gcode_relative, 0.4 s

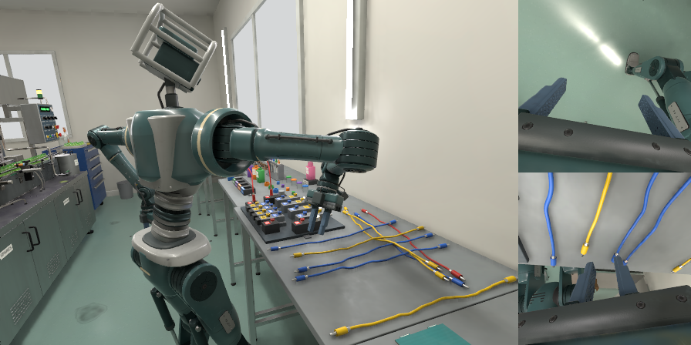R 286 -334 946, -47 2 -88, -4 -100 0, 29. L 89 404 791, 0 -2 -100, 0 -100 2, 110. Base. Camera -429 -783 1332, 70 67 -22, 68 -73 -6

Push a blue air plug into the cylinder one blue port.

T1 G91 G1 X-39.9 Y-29.5 Z-14.8 A1.0 B14.5 C-20.0 S28.7
